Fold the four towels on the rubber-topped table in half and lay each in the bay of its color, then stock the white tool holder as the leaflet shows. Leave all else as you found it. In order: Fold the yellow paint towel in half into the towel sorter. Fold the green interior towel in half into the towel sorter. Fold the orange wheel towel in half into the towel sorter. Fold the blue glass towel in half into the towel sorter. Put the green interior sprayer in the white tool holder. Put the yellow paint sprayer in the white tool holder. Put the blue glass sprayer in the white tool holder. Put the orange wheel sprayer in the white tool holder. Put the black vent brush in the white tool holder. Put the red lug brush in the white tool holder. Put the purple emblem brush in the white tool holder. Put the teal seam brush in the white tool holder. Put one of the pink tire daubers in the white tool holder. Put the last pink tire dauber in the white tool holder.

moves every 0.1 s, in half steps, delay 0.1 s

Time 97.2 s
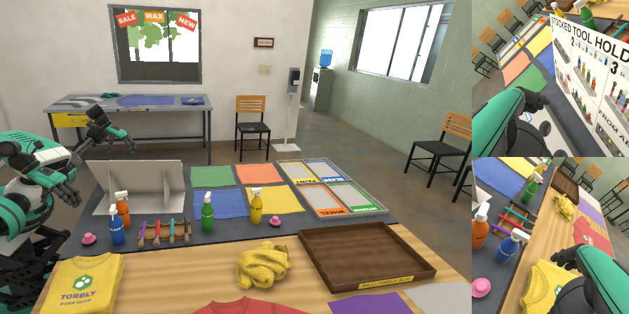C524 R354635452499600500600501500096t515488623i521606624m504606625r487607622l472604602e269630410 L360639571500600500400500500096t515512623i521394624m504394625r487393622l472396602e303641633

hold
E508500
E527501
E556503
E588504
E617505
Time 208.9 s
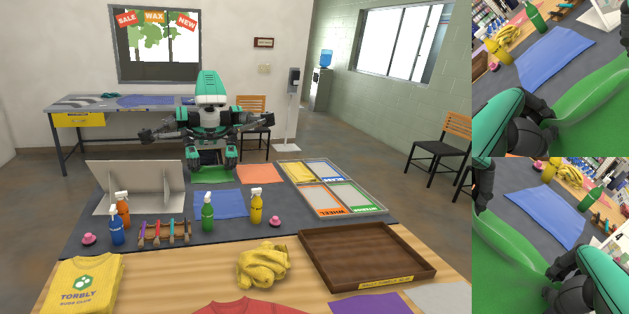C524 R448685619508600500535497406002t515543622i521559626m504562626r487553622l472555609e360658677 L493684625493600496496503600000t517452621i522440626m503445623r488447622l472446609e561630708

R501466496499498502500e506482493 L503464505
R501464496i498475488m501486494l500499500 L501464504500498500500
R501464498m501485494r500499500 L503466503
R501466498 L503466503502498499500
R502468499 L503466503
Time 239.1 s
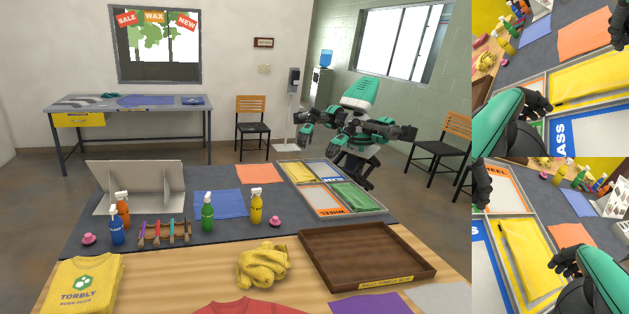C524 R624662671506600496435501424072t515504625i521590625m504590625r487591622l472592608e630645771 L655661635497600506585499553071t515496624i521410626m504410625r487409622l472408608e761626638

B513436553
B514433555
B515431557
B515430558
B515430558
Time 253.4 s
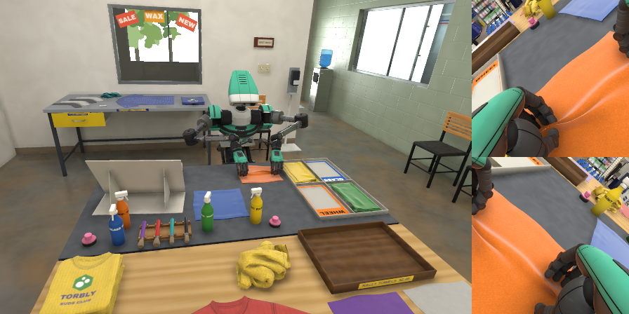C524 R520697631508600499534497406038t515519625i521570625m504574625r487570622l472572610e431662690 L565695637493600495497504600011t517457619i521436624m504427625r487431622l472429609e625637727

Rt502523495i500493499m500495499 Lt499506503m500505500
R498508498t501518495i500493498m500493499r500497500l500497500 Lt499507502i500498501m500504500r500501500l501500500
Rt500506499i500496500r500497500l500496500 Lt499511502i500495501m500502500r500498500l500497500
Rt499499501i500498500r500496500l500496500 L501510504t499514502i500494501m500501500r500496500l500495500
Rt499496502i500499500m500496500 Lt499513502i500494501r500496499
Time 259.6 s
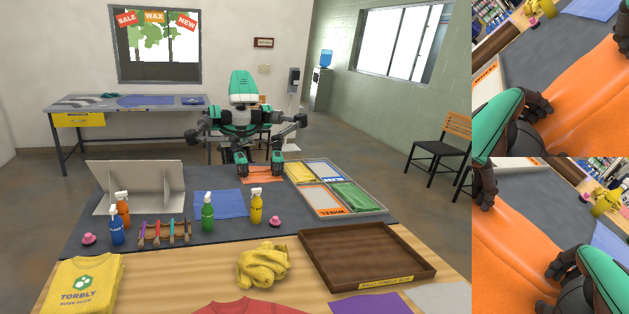C524 R520697627508600499534496406038t516522623i521573625m504576625r487573622l472576610e433662690 L566695634493600496497504600061t515490624i521414625m504413625r487413622l472412609e623637725

R499508504t498487501i500508500m500507500r500508500l500508500 Li500498500
Ri500503501m500505501r500503500l500503500 L502512509t497517498i500497500m500495500r500498500l500498500
R499508506t498481501i500506500m500509501r500506500l500505500 Ll500497499
Rt498483501i500501500m500504501r500501500l500501500 L500510508t498517498i500498500m500496501r500498500l500497499
R499508506t498477500i500505500m500508500r500505500l500504500 L500510508t499516498
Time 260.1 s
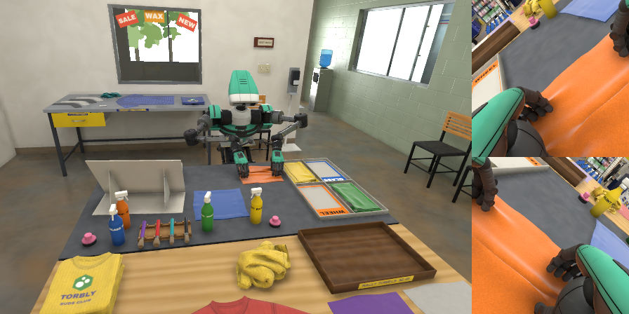C524 R520697628508600499534496406051t516518624i521584625m504584625r487584622l472586610e432662690 L566695634493600496497503600071t514496624i521411626m504409625r487411622l473410609e624637726

R499508506i500501500m500504500r500502500l500501500 Lt499515497i500498500m500496500r500497500l499497499
R498508508t498475498i500505500m500508500r500506500l501503499 L501510506t500512498i500499500r500498500
Ri500503500m500502500r500503500l500502499 Lt500508499i500501500r501500500l500501500
R497510505t499478496i500506500m500502500r500505500l499507498 L501508506t502498501i500499500m499500500r500499500l500499500
R497508505t500481496i500506500m500503500r500506500l499507498 Li500499500m500501500r500499500l500499500
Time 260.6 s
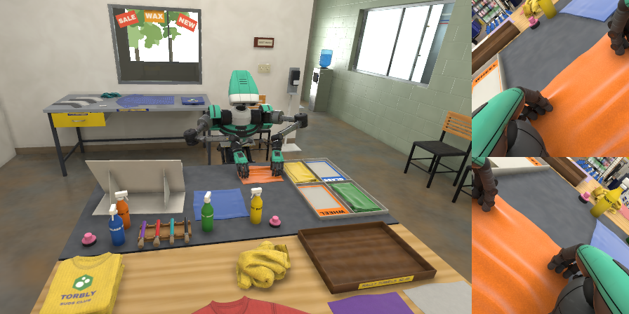C524 R520697628508600499534496406075t514500624i521589626m504591626r487589622l473587610e432662690 L566695635493600496497504600081t513504624i521410626m504406625r488408622l472408608e624637726

R499508506l499508497 L501508506t501498500m500501500l500498499
L499508506t501499500i500498500m500501500r500498500l500498499
R499506504t500502501i500499500m500499500r500497499l500501500 Li500497500m500501500r500498500
Rt501516503i500494501m500497500r500493500l500496501 Lt502500500m500501500
Rt501525503i500490501m500495500
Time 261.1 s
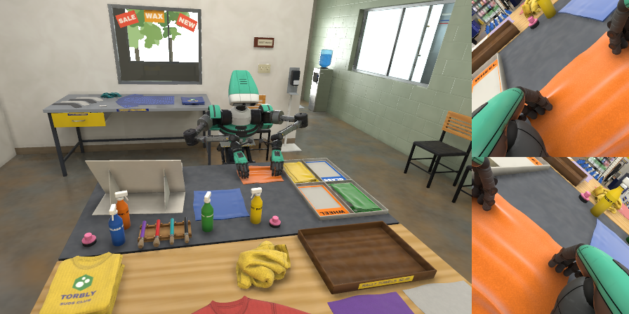C524 R520697629508600499534497406087t514491623i521593626m504593625r487592622l472593608e432662690 L566695636493600497497503600079t513500624i521406626m504405625r487406622l473407608e624637727

Rt501529502i500489500m500494499r500497500
Rt501523501i500494500 Lt503501500
Rt501515500m500497500r500497500l500498501 Lt504502500
Rt501509499i500501499m500498500r500495500l500496501
Rt500505499i500502499l500496500 Lt504503500
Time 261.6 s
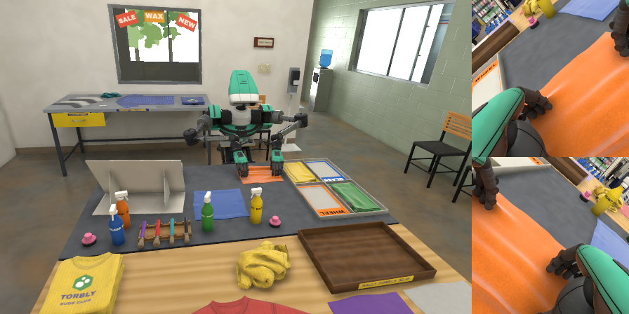C524 R520697630507600500534497406064t515505625i521582626m504587625r487586622l472589609e432662690 L565695636493600496497503600079t513499624i521406626m504405625r487406622l473407608e624637727

Rt500508499i500500499m500497500r500496500l500495500 Lt503499500r500503500l500501500
R501508494t500508500r500496500l500496500 L500510498t502491500i500504500m500503500r500505500l500502501
R502508492t500508500i500499500l500498500 L501510496t502479500i500510501m500506500
Rt500506500i500501500m500500501r500501500l500502500 L501508494t503464497i499518500m500510499r500503500l499500500
R502508492t500505500i500503500m500501500r500505500 L502508492t504459494i499519499m500513499r500503500l500502500
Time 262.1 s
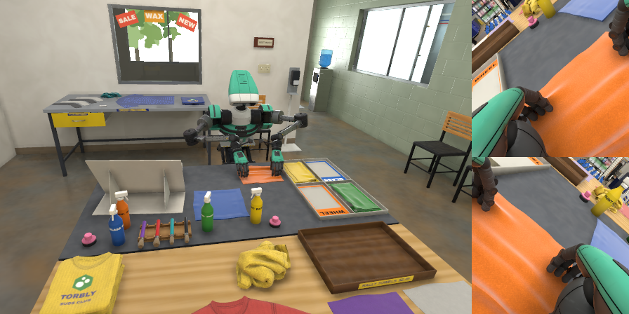C524 R520697629507600500534497406065t515503624i521582625m504584625r487580622l473582609e432662690 L565695636493600497497503600069t514495624i521413626m504408625r487410622l473409609e624637727

R502508490m500502500r500506500l500505500 L504510491t503468494i500515498m500512499r500507500l500506500
R502506490i500497500m500499500r500499500l500499500 L504508491t501486496m500509500r500507500l500505500
R502506492t500515500i500492500m500497500r500493500l500494500 L503506495t499508502i500499500m500502500r500502500l500501500
R502506492t501528498i500487499m500494499 L503506497t499520505i500495501m500502501r500504500l500503500
R500506492t502542493i500482497m500491498 L503506497t499529504i500487501m500495501r500498500l500498500
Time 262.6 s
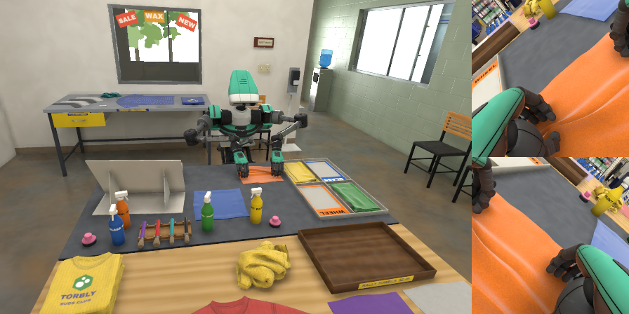C524 R520697628507600500534497406061t515504624i521579625m504582625r487580622l472581610e432662690 L566695635493600496497504600026t516465621i521428625m504420624r488417622l473415609e624637726

R500508492t503540492i499483497m500489499r500495500l500496500 L503506495t499519502i500494500m500502501r500505500l500504500
R502506492t501520495m500489499r500491500l500491500 L503508495t499522501i500491500m500495501r500498500l500498500
Rt500504500i500495500m500492500r500492500 Lt498517501i500497500m499498501r500501500l500501500
R501504496t498491503i500503501m500499500r500499500l500499500 L502510498t498517501i501496500m499495501r500498500l500498500
R499506496t498483505i501508502m500504501r500503500l500504500 L502510498t498514500i500501500m499498501r500501500l500501500
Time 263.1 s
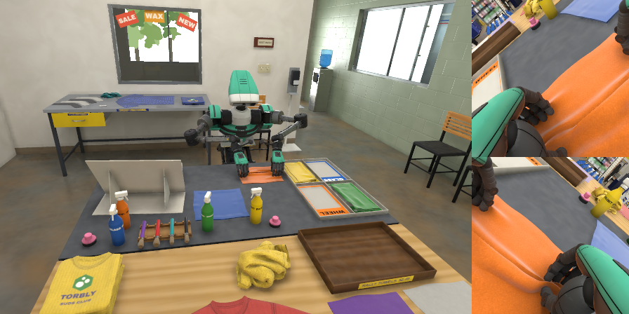C524 R520697627508600499534496406011t517540619i520563623m504569624r487570622l472572609e433662689 L566695633493600496497504600051t516485624i521417626m504420625r488418622l472416609e623637725

R499506496t498477505i500515502m500509502r500508500l500509500 L502510498i500502500l500501500
R499504494t499484503i501509502m500505502r500503500l500502500 L502510498t499503500i500504500m500502500r500502500l500503500
Rt498482502i500509501m500506502r500504500l500502500 L503510497t500492500r500505500l500505500
R501506496t498484501i500504500m500503501r500500499l500499500 Lt501477497i500510499m500506499
Rt497484501 L503510497t502461490i499518497m500510498l500503500
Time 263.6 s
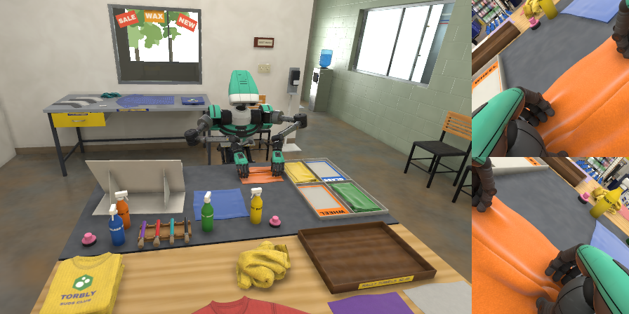C524 R520697626508600499534496406037t516524624i521577626m504575625r487577622l472578610e433662689 L566695632493600496497504600052t516488624i521420625m504421625r488422622l472420609e623637725

R501508496t498486501i500499500r500499500 L503510495t503457486i499519496m501513497r500503500l500503500
R500508498t498488501i500497500 Lt502476491i500513497m500512497r500507500l500508500
Rt497489501 L502506500t500498501i500505499m500510499r500509500l500510500
Lt499506504i500502501m500505501r500509500l500508500
Lt498509505i500500501r500508500l500506500
